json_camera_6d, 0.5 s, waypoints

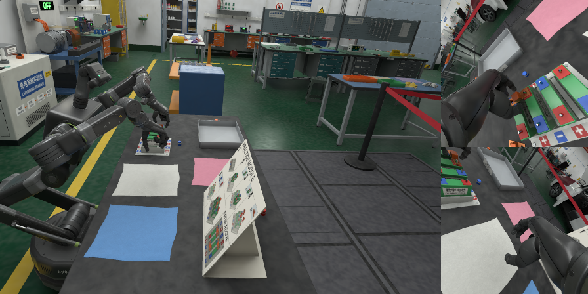R -283 -2 1215, -7 90 44, 78 -22 59, 49, tips 14 15 124, 24 79 125, 6 79 125, -10 40 66, -22 39 60. L -328 -121 1574, -14 85 51, -98 -5 -18, 20, tips 15 -22 124, 16 -72 126, 7 -44 73, -10 -40 65, -22 -39 59. Base. Camera 1513, 8 -90 -44
{"right": {"position": [-0.283, -0.002, 1.215], "rotation": [-0.623, -0.382, 0.683, 0.779, -0.222, 0.586], "gripper": 0.049, "thumb": [0.014, 0.015, 0.124], "index": [0.024, 0.079, 0.125], "middle": [0.006, 0.079, 0.125], "ring": [-0.010, 0.040, 0.066], "little": [-0.022, 0.039, 0.060]}, "left": {"position": [-0.328, -0.121, 1.574], "rotation": [0.125, 0.526, -0.841, -0.982, -0.054, -0.179], "gripper": 0.020, "thumb": [0.015, -0.022, 0.124], "index": [0.016, -0.072, 0.126], "middle": [0.007, -0.044, 0.073], "ring": [-0.010, -0.040, 0.065], "little": [-0.022, -0.039, 0.059]}, "base": [0.000, 0.000, 0.000]}

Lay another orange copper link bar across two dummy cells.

{"right": {"position": [-0.283, -0.002, 1.215], "rotation": [-0.623, -0.381, 0.684, 0.779, -0.221, 0.586], "gripper": 0.049, "thumb": [0.015, 0.016, 0.124], "index": [0.024, 0.079, 0.125], "middle": [0.006, 0.078, 0.125], "ring": [-0.010, 0.040, 0.066], "little": [-0.021, 0.039, 0.060]}, "left": {"position": [-0.332, -0.147, 1.568], "rotation": [0.125, 0.526, -0.841, -0.982, -0.054, -0.179], "gripper": 0.022, "thumb": [0.015, -0.022, 0.124], "index": [0.016, -0.073, 0.126], "middle": [0.007, -0.043, 0.074], "ring": [-0.010, -0.040, 0.066], "little": [-0.021, -0.039, 0.059]}, "base": [0.000, 0.000, 0.000]}
